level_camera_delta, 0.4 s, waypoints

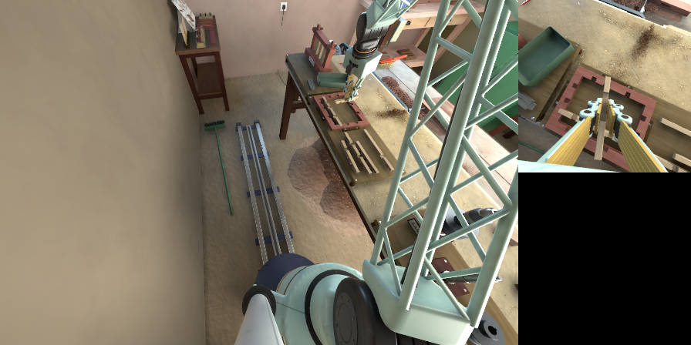R 488 589 835, 23 96 16, 49 3 -87, 14. Base. Camera 688, 0 86 51, 100 0 0

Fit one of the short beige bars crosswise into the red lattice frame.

R478504547514527488487 B500500500
